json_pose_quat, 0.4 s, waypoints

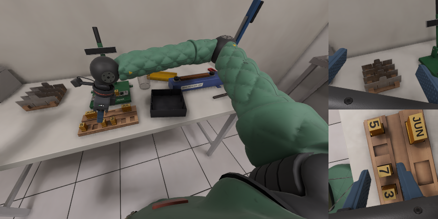R 528 132 76, 2 42 -91, 100 -4 0, 42. L 601 511 308, 94 -28 -18, -32 -90 -30, 110. Base. Camera 138 -23 427, 67 -23 -70, -32 -95 1
{"right": {"position": [0.528, 0.132, 0.076], "rotation": [0.147, -0.704, -0.677, -0.153], "gripper": 0.042}, "left": {"position": [0.601, 0.511, 0.308], "rotation": [0.008, -0.734, 0.226, -0.640], "gripper": 0.110}, "base": [0.000, 0.000, 0.000]}

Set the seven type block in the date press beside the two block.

{"right": {"position": [0.527, 0.133, 0.041]}}
